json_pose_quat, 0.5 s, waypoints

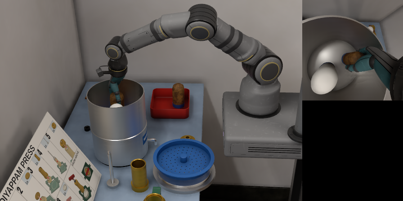R 543 -14 936, -26 41 -88, 45 -75 -48, 51, tips 16 33 105, 18 97 101, 2 96 105. Base. Camera 237 1311 1780, 12 -84 -53, -99 -11 -5
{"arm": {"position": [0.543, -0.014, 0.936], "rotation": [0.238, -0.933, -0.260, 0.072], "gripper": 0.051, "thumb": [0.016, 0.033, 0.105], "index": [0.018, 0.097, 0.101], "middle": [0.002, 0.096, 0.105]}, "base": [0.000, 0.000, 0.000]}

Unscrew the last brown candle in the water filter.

{"arm": {"position": [0.532, -0.040, 0.937], "rotation": [0.158, -0.592, -0.764, 0.201], "gripper": 0.037, "thumb": [0.016, 0.055, 0.097], "index": [0.017, 0.082, 0.107], "middle": [0.004, 0.081, 0.108]}}
